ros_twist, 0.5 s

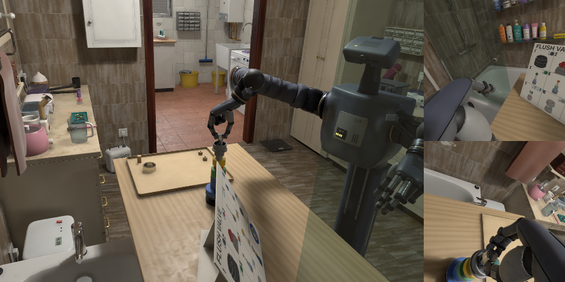R 599 -203 280, 2 7 -100, 73 -69 -3, 15, tips 15 31 124, 24 63 126, 6 60 125, -11 42 56, -22 42 51. L 529 342 291, 41 -26 -88, -83 -51 -23, 96, tips 15 13 123, 24 -105 124, 6 -106 125, -10 -40 66, -21 -39 59. Base. Camera 1275 635 727, -55 -73 -40, -81 59 4

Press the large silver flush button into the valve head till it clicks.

right_twist: {linear: {x: 0.002, y: 0.001, z: -0.018}, angular: {x: 0.00, y: 0.00, z: 0.00}}
right_gripper: {position: 0.000}
right_thumb: {thumb_x: 0.002, thumb_y: 0.010, thumb_z: -0.004}
right_index: {index_x: -0.002, index_y: -0.004, index_z: -0.003}
right_middle: {middle_x: 0.000, middle_y: -0.004, middle_z: -0.001}
right_ring: {ring_x: 0.000, ring_y: 0.000, ring_z: 0.000}
right_little: {little_x: 0.000, little_y: 0.000, little_z: 0.000}
left_twist: {linear: {x: 0.000, y: 0.000, z: 0.000}, angular: {x: 0.00, y: 0.00, z: 0.00}}
left_gripper: {position: 0.096}
left_thumb: {thumb_x: 0.000, thumb_y: 0.000, thumb_z: 0.000}
left_index: {index_x: 0.000, index_y: 0.000, index_z: 0.000}
left_middle: {middle_x: 0.000, middle_y: 0.000, middle_z: 0.000}
left_ring: {ring_x: 0.000, ring_y: 0.000, ring_z: 0.000}
left_little: {little_x: 0.000, little_y: 0.000, little_z: 0.000}
cmd_vel: {linear: {x: 0.000, y: 0.000}, angular: {z: 0.000}}
